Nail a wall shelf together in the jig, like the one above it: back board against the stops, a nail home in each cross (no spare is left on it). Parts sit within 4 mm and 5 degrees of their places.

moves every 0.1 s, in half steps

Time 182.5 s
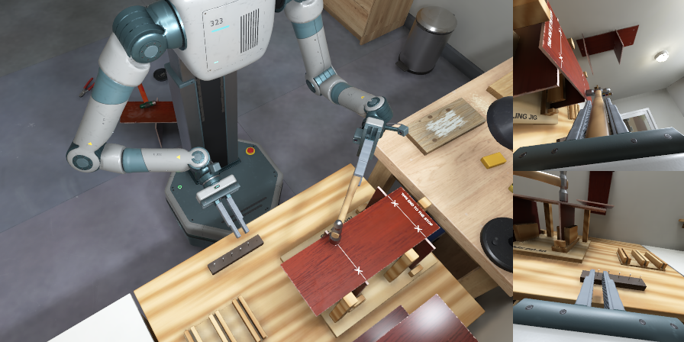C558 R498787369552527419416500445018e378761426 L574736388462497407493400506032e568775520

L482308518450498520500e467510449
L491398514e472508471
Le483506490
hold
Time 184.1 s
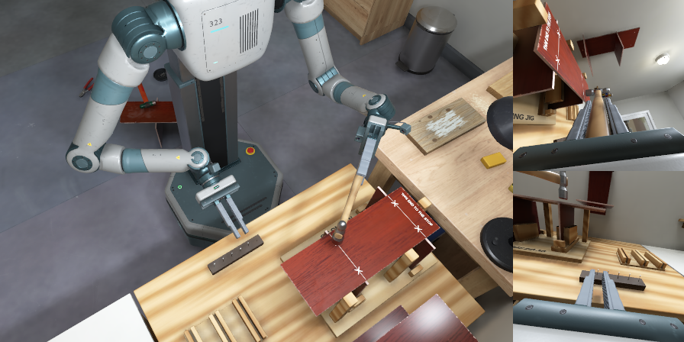C558 R498787369552527419416500445018e378761426 L575733387463498407495400504032e571774519

L498388514464500516500e473508469
L497458507493498505500e498502490
L505594498527500486500e523490516
L500560500513500495500e502498514
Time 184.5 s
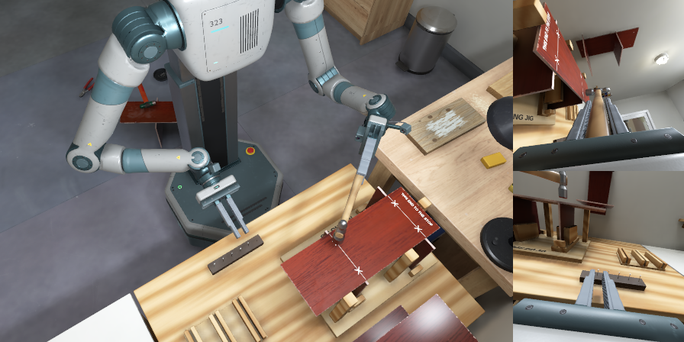C558 R498787369552527419416500445018e378762426 L575737388462501407493400502033e571774519

L497390512466500515500e474508470
L497454505496498505500e501500489
L506598496529500485500e525490517
L503562499512500497500e504498515
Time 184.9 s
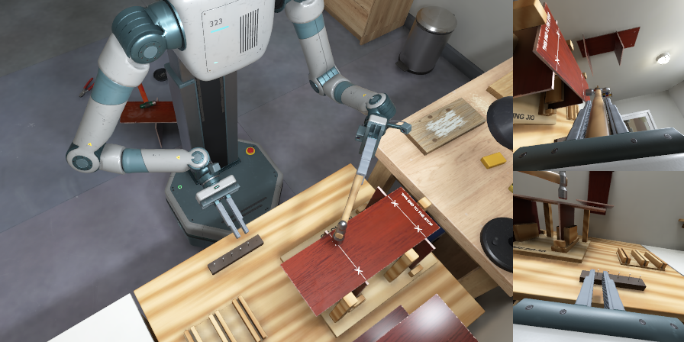C558 R498787369552527419416500445018e378761426 L575737387463502407493400501033e571774519

L497390512464500516500e471510473
L497458505493498505500e498500490
L505596498529500485500e523490516
L502562501512500497500e502498514
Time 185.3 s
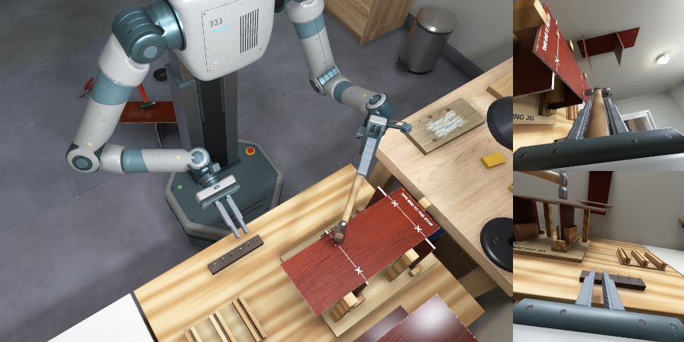C558 R498787369552527419416500445018e378761426 L575737387463502407493400501033e571774520

L495364515457500519500e465512461
L490302517448500526500e464512445
L493338514456500519500e474506452
L496444509e478506481
